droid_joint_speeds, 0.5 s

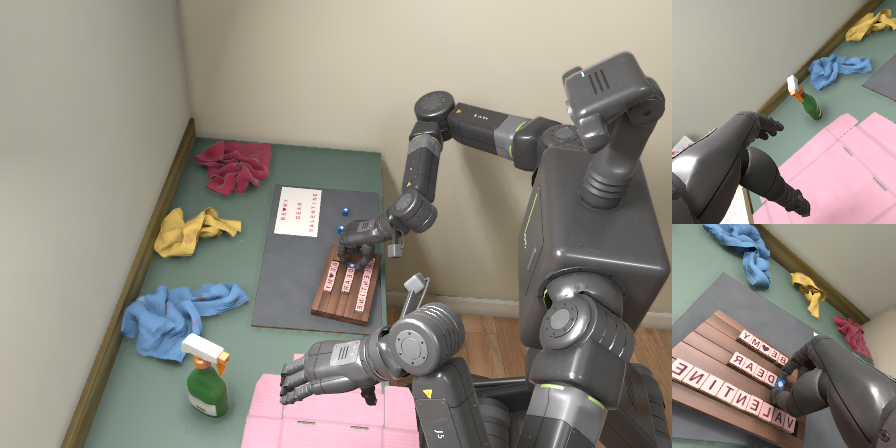R joints 77 39 -99 128 27 -87 97, 414 -101 45, 4 0 -100, 100 -3 4, 6, tips 16 32 124, 16 60 126, 7 45 63, -10 43 55, -22 42 51. L joints 35 68 6 132 73 -103 37, 377 350 276, 0 0 -100, -100 0 0, 96, tips 15 12 123, 21 -106 124, 4 -106 125, -13 -107 122, -28 -104 102. Torso joints 239. Base. Camera 337 762 1014, 10 -71 -70, -97 -22 8

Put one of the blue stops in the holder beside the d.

[0.00, 0.00, 0.00, 0.00, 0.00, 0.00, 0.00, 0.86, -0.001, -0.020, 0.002, -0.001, 0.022, 0.002, 0.000, 0.000, 0.002, 0.000, -0.003, 0.002, 0.000, 0.000, 0.000, 0.00, 0.00, 0.00, 0.00, 0.00, 0.00, 0.00, 0.00, 0.000, 0.000, 0.000, 0.000, 0.000, 0.000, 0.000, 0.000, 0.000, 0.000, 0.000, 0.000, 0.000, 0.000, 0.000, 0.000, 0.000, 0.000, 0.000]
